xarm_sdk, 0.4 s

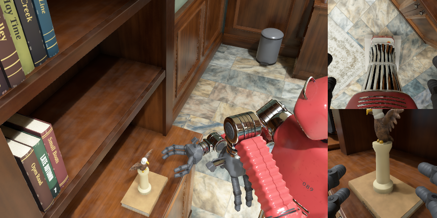R 443 -356 978, 99 10 -7, 10 -100 0, 94, tips 18 -55 146, 18 55 147, -18 55 147, -18 -55 147. L 399 -4 1256, 1 1 -100, 1 -100 -1, 126, tips 18 74 147, 18 -74 147, -18 -74 147, -18 74 147. Camera 787 450 2043, -27 -71 -65, -93 36 0
right.set_servo_cartesian([442.9, -355.8, 978.1, 177.4, -85.7, 8.2])
right.set_gripper_position(636)
right.move_thumb(18.2, -55.4, 146.4)
right.move_index(18.4, 55.0, 146.6)
right.move_middle(-18.4, 55.2, 146.7)
right.move_ring(-18.4, -55.4, 146.7)
left.set_servo_cartesian([399.3, -4.2, 1255.8, -179.3, -0.3, 0.3])
left.set_gripper_position(850)
left.move_thumb(18.4, 74.0, 146.6)
left.move_index(18.4, -74.0, 146.6)
left.move_middle(-18.4, -74.0, 146.6)
left.move_ring(-18.4, 74.1, 146.5)

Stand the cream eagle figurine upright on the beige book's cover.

right.set_servo_cartesian([442.6, -356.5, 976.8, 177.8, -85.8, 7.8])
right.set_gripper_position(639)
right.move_thumb(18.2, -55.6, 146.3)
right.move_index(18.4, 55.4, 146.6)
right.move_middle(-18.4, 55.6, 146.6)
right.move_ring(-18.4, -55.8, 146.7)
left.set_servo_cartesian([399.0, -4.3, 1255.9, -179.3, -0.3, 0.3])
